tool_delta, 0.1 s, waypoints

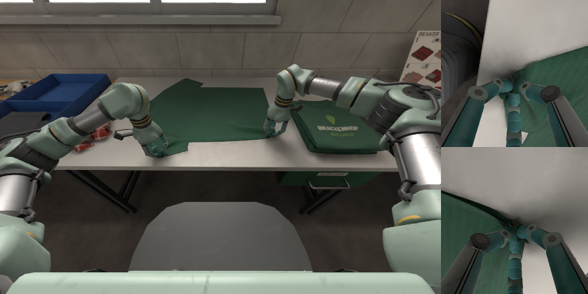R 233 460 488, 0 100 0, -25 0 -97, 2, tips 0 -6 147, 9 6 147, -8 6 146. L -253 459 373, 0 100 0, -74 0 68, 2, tips 0 7 147, 8 -6 147, -9 -6 147. Base. Head 0 49. Camera 1297, 0 75 66, 100 0 0

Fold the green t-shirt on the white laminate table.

R502506486500500500546t500534473i461477460m537477461 L504496476499500499544t500465473i463523460m537523461 B500500500 E502500
